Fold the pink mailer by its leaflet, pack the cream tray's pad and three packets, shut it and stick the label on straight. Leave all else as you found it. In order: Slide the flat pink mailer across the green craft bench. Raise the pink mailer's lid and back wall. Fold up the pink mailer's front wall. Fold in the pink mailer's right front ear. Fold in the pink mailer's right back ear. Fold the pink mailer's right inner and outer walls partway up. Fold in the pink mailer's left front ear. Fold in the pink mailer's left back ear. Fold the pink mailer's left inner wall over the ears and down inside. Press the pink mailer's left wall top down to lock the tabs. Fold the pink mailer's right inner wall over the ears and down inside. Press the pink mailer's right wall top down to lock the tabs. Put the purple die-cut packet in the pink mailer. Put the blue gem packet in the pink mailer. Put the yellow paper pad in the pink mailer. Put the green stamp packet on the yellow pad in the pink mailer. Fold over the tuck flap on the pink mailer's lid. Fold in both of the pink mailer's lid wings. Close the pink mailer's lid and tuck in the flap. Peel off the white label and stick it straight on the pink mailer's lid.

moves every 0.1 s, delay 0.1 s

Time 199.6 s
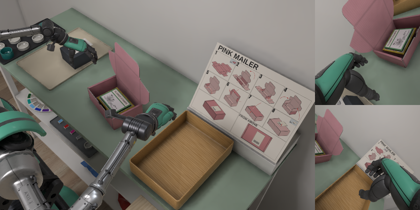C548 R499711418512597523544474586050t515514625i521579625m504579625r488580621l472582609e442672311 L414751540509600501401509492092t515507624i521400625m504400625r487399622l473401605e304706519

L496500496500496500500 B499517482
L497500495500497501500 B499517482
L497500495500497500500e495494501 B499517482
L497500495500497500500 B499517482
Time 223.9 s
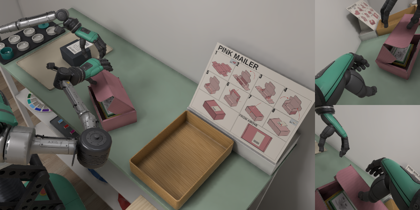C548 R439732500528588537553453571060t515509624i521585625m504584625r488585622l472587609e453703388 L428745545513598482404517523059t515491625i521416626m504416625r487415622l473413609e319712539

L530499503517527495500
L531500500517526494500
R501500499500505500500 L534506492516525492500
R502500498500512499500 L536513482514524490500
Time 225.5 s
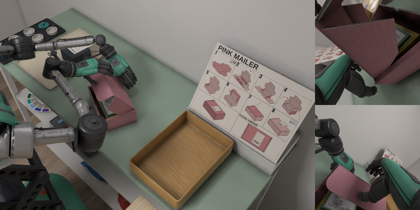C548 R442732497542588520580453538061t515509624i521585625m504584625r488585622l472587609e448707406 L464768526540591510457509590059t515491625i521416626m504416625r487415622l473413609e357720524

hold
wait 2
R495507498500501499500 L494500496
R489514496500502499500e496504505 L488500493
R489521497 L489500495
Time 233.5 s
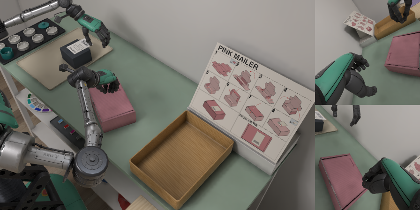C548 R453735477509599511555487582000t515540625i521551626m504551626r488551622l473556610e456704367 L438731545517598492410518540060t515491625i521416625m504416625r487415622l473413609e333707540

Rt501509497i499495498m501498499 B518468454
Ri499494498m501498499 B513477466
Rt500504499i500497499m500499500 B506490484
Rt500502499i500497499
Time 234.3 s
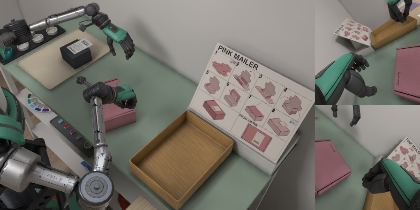C548 R469735461509599510563487577000t514540624i521549625m504549625r488551622l473553610e459704352 L461731529515598491414517548060t515491625i521416625m504416625r487415622l473413609e354707536

hold
hold
Rt501504498
hold
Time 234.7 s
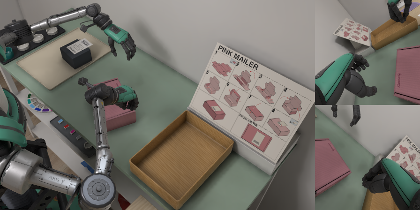C548 R468735461509599510563487577000t514540624i521549625m504550625r488551622l473553610e460704352 L461731529515598491414518548060t515491625i521416625m504416625r487415622l473413609e354707536

hold
hold
R500504500e497515502 L500504500e502510498
R499513501i500500499e495537505 L500513500e505525496
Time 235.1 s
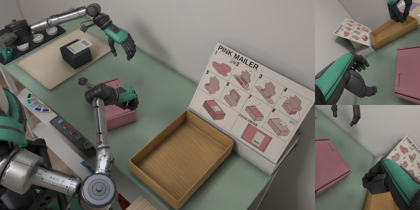C548 R469735460509599510563487577000t514540624i521549625m504550624r488551622l473553610e460704352 L461731529515598492414517548060t515491625i521416625m504416625r487415622l473413609e354707536

R499523501e493553507 L500524500500500501500e507538495
R501527500e492557508 L501527500e506541495
R501524500e492553508 L501524500e505538496
R499519500t500504499e493548510 L500519500e505534497
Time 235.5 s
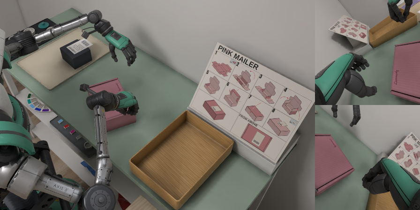C548 R469746461508599510563487576000t514539624i521549625m504550624r488551622l473553610e456727355 L462742529514599491414517548060t515491625i521416625m504416625r487415622l473413609e357724533

R498510500e494540511 L499510500500500499500e505527498
Re494525509 L499501500e504515498
R500498500 L499497500e502504499
Ri501501500
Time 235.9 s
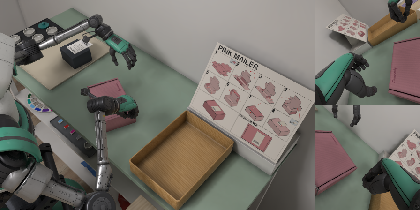C548 R469748461508599511563487576000t514539624i521548625m504550624r488551622l473553610e454738358 L461744529515598491414518548060t515491625i521416625m504416625r487415622l473413609e358731533

hold
hold
Lt500501500i500499501
Lt500505500i499494501m500509498r500505499l500501500
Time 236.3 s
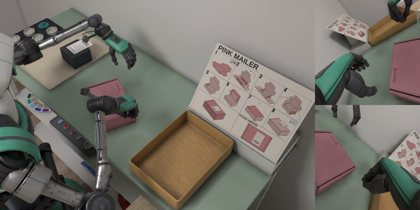C548 R469748460508599510563487576000t514539624i522548625m504550624r488551622l473553610e454738358 L461744529515598491414518548060t515491625i521416625m504416625r487415622l473413609e358731533

Lt500512501i497487501m501527483r500523491l502516500
Lt500518499i495484499m502536464r502542468l505539488
Rt501503498 Lt500517498i495486498m502530454r503538452l506547465
Li497492498r502521459l504531453
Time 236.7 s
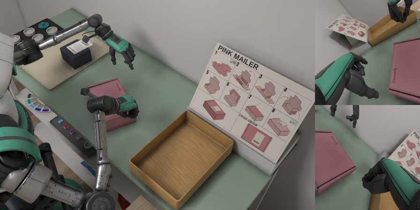C548 R469748460508599510563487576000t514539624i522548625m504550624r488551622l473553610e454738358 L461744529515598491414518548067t515507624i517398625m505452591r489456592l477452597e358731533

Rt501503499 Lr501505478l502511466
Ri500502500 Lm500501495
Ri500502500 Lm500500498r500500498l500498495
L499500500r500500498
L496502503499498502500r500500498l500499497
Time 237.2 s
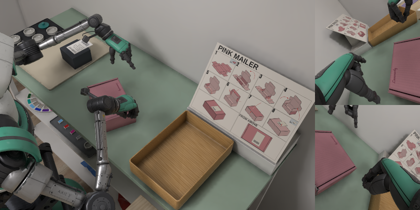C548 R469748460508599510563487576000t514539624i521548625m504550624r488551622l473553610e454738358 L461744529515598491414517548071t515512623i515395624m506457575r490461570l479462563e358731533

L491505509498495505500r500500498
L483509517496491508500r500500498
L475513524495486511500
L467516530493482515500r500499499e479497504
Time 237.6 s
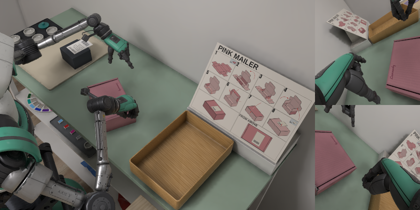C548 R469748460508599510563487576000t514539624i521548625m504550624r488551622l473553610e454738358 L458746532510599489410514542072t515513623i515395624m506457574r490461568l479461560e356731533

L459516535492478518500r500499499e476495504
L452516538492473521500e472491505
L445514542492469523500e468485506
L439512543493465525500e466481506
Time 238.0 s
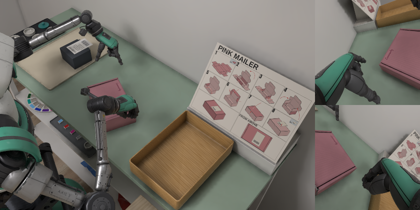C548 R469748460508599510563487576000t514539624i521548625m504550624r488551622l473553610e454738358 L438754548489597477401490507072t515513623i515395624m506457574r490460566l479461560e342727536

L434509542494461526500e464477505
L433506539497459526500e464473503
L434501536500457526500e467466503
L437494533503456526500e471461502
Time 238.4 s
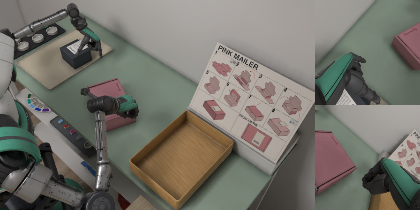C548 R469748460508599510563487576000t514539624i521548625m504550624r488551622l473553610e454738358 L411757564475587458421457457072t515513623i515395624m506457574r490460566l479461560e327715537

L443487530507456525500
L452480528512457524500e487454502
L460475526516458523500e496450502
L471473520519461521500e505450502
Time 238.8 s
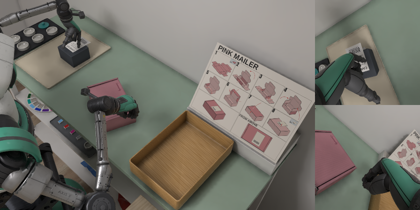C548 R469748460508599510563487576000t514539624i521548625m504550624r488551622l473553610e454738358 L391752574475583451470445422072t515513623i516394624m506457574r490460566l479461560e321702538

L484471515523464519500e514450501
L498472510526468517500e525453501
L510475506527473514500e534458501
L519480501527477511500e539466500
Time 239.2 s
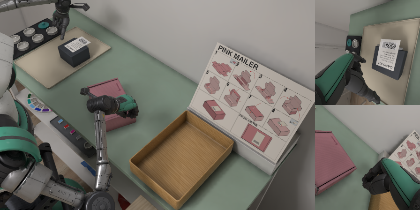C548 R469748460508599510563487576000t514539624i521548625m504550624r488551622l473553610e454738358 L384741582476590464527471408072t515513623i515394624m506457574r490460566l479461560e326683538

L527485496527481508500e543473499
L531492491527485506500e545481498
L534497487525489504500e544488497
L535502484523493502500e543493496
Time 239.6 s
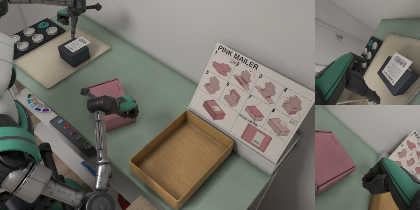C548 R469748460508599510563487576000t514539624i521548625m504550624r488551622l473553610e454738358 L395735581469595496555514418072t515513623i515394624m506457574r490460566l479461560e347670538

L534506482520495500500e540497495
L530509480517497498500e536501495
L526510480514498498500e531504495
L522510482512499498500
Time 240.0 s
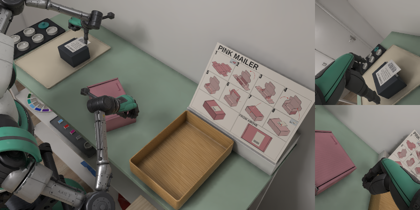C548 R469748460508599510563487576000t514539624i521548625m504550624r488551622l473553610e454738358 L409738574469593520561535429072t515513623i515394624m506457574r490460566l479461560e363670536

L517509485509500498500
L512507488506501498500
L507504493
L503502497501500499500
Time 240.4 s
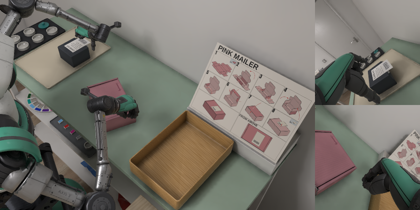C548 R469748460508599510563487576000t514539624i521548625m504550624r488551622l473553610e454738358 L415742569471591531561542433072t515513623i515394624m506457574r490460566l479461560e370671534

hold
hold
hold
L499498502
L496495507501501500500
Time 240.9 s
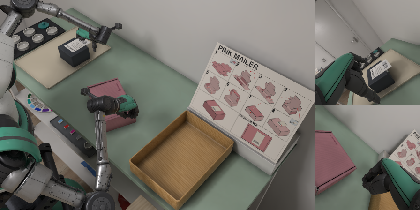C548 R469748460508599510563487576000t514539624i521548625m504550624r488551622l473553610e454739358 L416742569471591531562542434072t515513623i515394624m506457574r490460566l479461560e370671534

L491491516e485500505
L485488525502502499500e477500507
L479484533503503499500e470500508
L473482538504504499500e464501508
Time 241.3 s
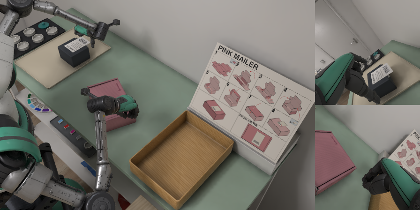C548 R469748460508599510563487576000t514539624i521548625m504550624r488551622l473553610e454738358 L412738576473590533561543433072t515513623i515394624m506457574r490460566l479461560e361671536

L468480542504504499500e457505508
L464483542504505500500e453510507
L461487541504507501500e451517506
L460492537504508502500e450524504
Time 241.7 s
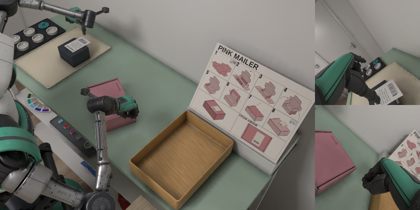C548 R469749460508599510563487576000t514539624i521548625m504550624r488551622l473553610e454739358 L401731591476589538557545432072t515513623i515394624m506457574r490460566l479461560e348673539

L463499532504509502500
L469506525503510503500
L479512518502512504500
L490516510503513504500
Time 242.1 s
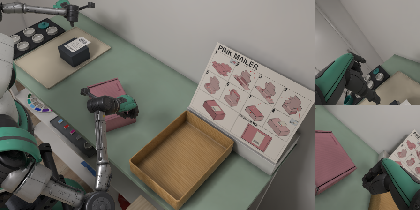C548 R469748460508599510563487576000t514539624i521548625m504550624r488551622l473553610e454739358 L385731606479587545545550426072t515513623i515394624m506457574r490460566l479461560e325689539

L502518503503514504500e480556493
L514517497504514504500e491555492
L525512492505515503500e500553491
L533508488506515503500e508551491
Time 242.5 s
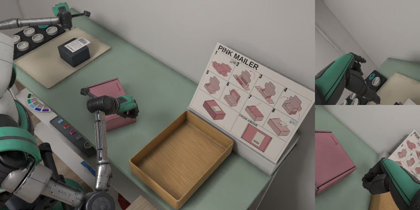C548 R469748460508599510563487576000t514539624i521548625m504550624r488551622l473553610e454738358 L387737607483583552527555421072t515513623i515394624m506457574r490460566l479461560e320712536

L536503485506514503500e514545491
L538498483506512502500e517539491
L536494483506511501500e519531492
L531493484506509500500e517525493
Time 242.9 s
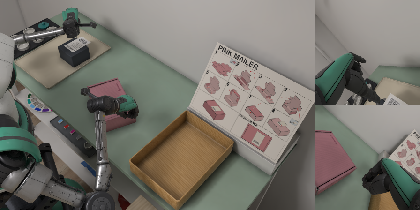C548 R469748460508599510563487576000t514539624i521548625m504550624r488551622l473553610e454738358 L400738602490579560512561422072t515513623i515394624m506457574r490460566l479461560e325725533

L524493486505507500500e514519494
L517494490503505500500e510512496
L509496495502503500500e505505498
hold
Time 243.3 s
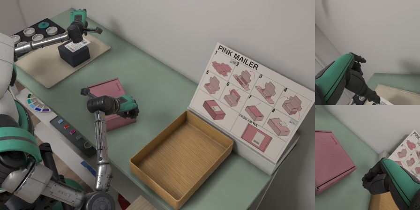C548 R469748460508599510563487576000t514539624i521548625m504550624r488551622l473553610e454739358 L411735597496575566504566425072t515513623i515394624m506457574r490460566l479461560e331733531

hold
hold
hold
L504513492502487500500t500496501i500504501
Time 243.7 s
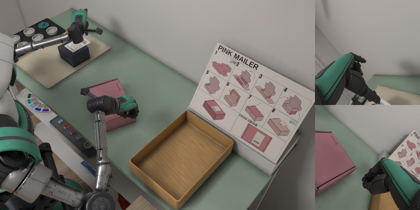C548 R469748460508599510563487576000t514539624i521548625m504550624r488551622l473553610e454738358 L411734597497574567503567426072t515513623i515394624m506457574r490460566l479461560e331734531

L509525484503475501500t500490502i500509502
L514531479504470501500t500489501i500511501
L513529481505471502500t500487500i500514500e563527476
L511529486505475502500t500489500i500512500e556523472
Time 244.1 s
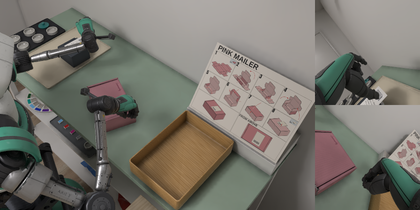C548 R469748460508599510563487576000t514539624i521548625m504550624r488551622l473553610e454738358 L414745590471571564529571436053t515500625i515407625m506457574r490460566l479461560e353744525

L508528491504479502500t500489500i500512500e548515474
L505526497503483502500t500487500i500513500e538508478
L504526501503486502500t500488500i500512500e534504481
L504527503503488502500t500489500i500512500e533501482
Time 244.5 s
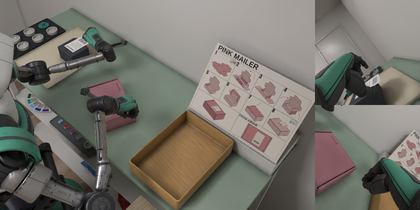C548 R469748460509599510563487576000t514539624i521549625m504550624r488551622l473553610e454738358 L416755588455567558541574447034t515488624i515421625m506457574r490460566l479461560e367748517

L504525502503489502500t500491500i500505500e532497484
L503515501t500492500i500505500e521496490
L501505500t500500499i500504499
Ri500501500 L499500500500500500500t500496499i500510499m500500498r500500498l500500499
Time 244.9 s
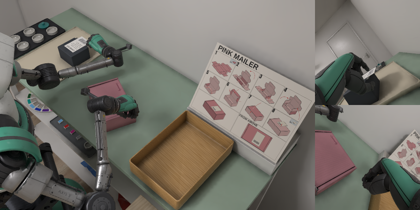C548 R469748460508599510563487576000t514539624i521549625m504550624r488551622l473553610e454738358 L417763589446564554546577455019t515477625i516430625m506457574r490460566l479461560e379747511

Lt500498500i499501500m500499500r500500499l501500500
Lt500495500i500502500m500500499
R500500500 Lt500501501i500497501m500500501r500500501l500500501
Lt500500501i500498500
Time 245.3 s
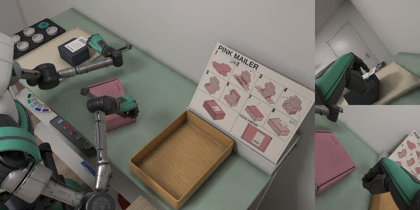C548 R469748460508599510563487576000t514539624i521548625m504550624r488551622l473553610e454738358 L417763589446564554546577455016t515475625i516432625m506457574r490460566l479461560e379747511

Lt500501500
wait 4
L492502508504500505500
L484504515509500509500e496502500
L480505520511500510500e495502502
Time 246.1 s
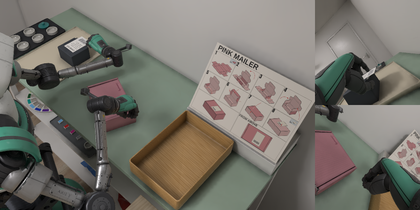C548 R469748460508599510563487576000t514539624i521548625m504550624r488551622l473553610e454738358 L416763590445562555544578456016t515475624i515432625m506457574r490460566l478461560e378747511

L482504519509500509500
L488502513506500506500
L495500504
Ri500502500
